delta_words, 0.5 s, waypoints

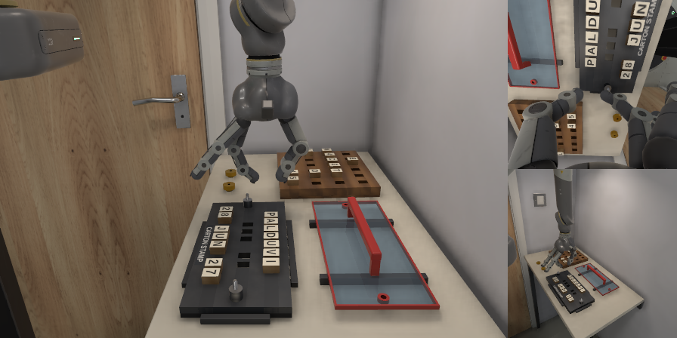R 14 258 652, 0 100 1, -100 0 4, 30, tips 0 -28 175, 30 124 157, 0 25 177, -30 120 161. Camera 354, -1 36 93, 100 4 0

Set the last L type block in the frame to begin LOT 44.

R right 57 away 140 tipnear 1 close 9t500500500i500500500m500501501r500506494
